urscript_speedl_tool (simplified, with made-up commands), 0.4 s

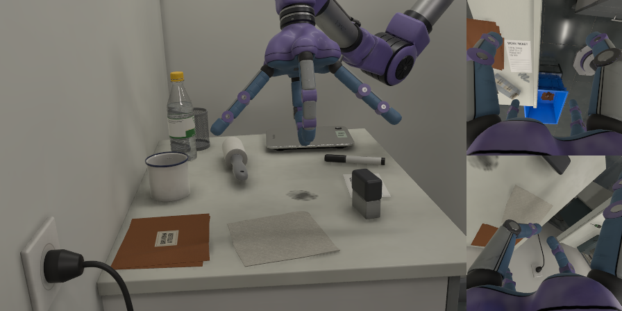R 107 240 811, 1 90 -44, 1 -44 -90, 23, tips 0 -21 178, 146 0 158, 0 21 179, -146 0 158. L 543 221 404, 0 100 0, -77 0 64, 195, tips 0 110 179, 110 0 179, 0 -110 179, -110 0 179. Camera 408, -2 32 95, 100 6 0

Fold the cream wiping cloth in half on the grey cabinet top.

right: speedl(in_tool([-0.092, 0.040, 0.109, 0.57, 0.10, -0.29]), a=5)
right: rq_move(224)
right: set_thumb([0.000, 0.000, 0.000])
right: set_index([0.000, 0.000, 0.000])
right: set_middle([0.000, 0.000, 0.000])
right: set_ring([0.000, 0.000, 0.000])
left: speedl(in_tool([0.000, 0.000, 0.000, 0.00, 0.00, 0.00]), a=5)
left: rq_move(0)
left: set_thumb([0.000, 0.000, 0.000])
left: set_index([0.000, 0.000, 0.000])
left: set_middle([0.000, 0.000, 0.000])
left: set_ring([0.000, 0.000, 0.000])
